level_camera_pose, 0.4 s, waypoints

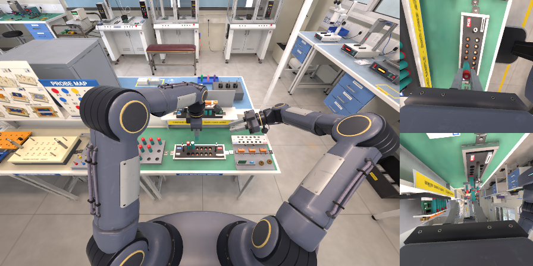R 158 531 484, -91 42 0, 0 0 -100, 32. L -15 537 453, 0 100 0, 0 0 -100, 17. Base. Head 0 50. Camera 696, 0 77 64, 100 0 0
R540633371409542500500500400032 L496634363500600500500500400017 B500500500 E500500

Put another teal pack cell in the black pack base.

L496643363500600500500500400000
